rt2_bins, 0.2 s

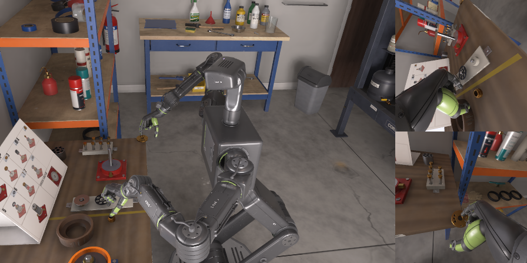R 322 -402 38, 13 38 -91, 85 -51 -10, 46, tips 15 5 125, 15 89 126, 6 44 75, -10 40 67, -22 39 60. L 487 128 64, 51 14 -85, -25 97 0, 24, tips 15 -20 124, 15 -74 126, 7 -43 74, -10 -40 66, -21 -39 59. Base. Camera 370 1039 992, -18 -82 -54, -98 17 6

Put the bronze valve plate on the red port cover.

0 135 124 127 128 118 114 131 128 128 128 128 128 128 128 128 128 128 128 128 128 128 128 128 128 128 128 128 128 192 128 128 128 128 128 128 128 128 128 128 128 128 128 128 128 128 128 128
